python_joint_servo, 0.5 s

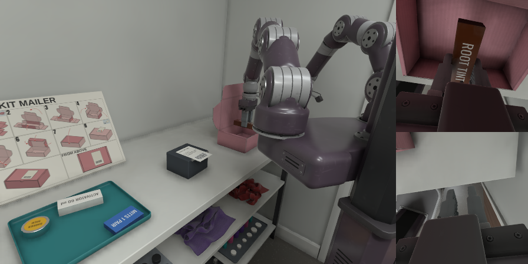R joints 11 29 33 78 9 35 -51, 513 -258 122, 11 7 -99, 54 -84 0, 20. L joints -20 48 12 75 0 44 53, 518 17 106, 0 0 -100, 53 -84 0, 31. Torso joints 705. Base. Camera -399 552 423, 90 -28 -34, -29 -96 4
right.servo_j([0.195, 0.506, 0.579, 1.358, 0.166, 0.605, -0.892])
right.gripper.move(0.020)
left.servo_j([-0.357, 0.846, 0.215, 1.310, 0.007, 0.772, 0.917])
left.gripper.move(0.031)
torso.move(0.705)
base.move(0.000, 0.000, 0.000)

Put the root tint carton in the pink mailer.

left.servo_j([-0.339, 1.021, 0.231, 1.193, 0.007, 0.700, 0.907])
left.gripper.move(0.021)
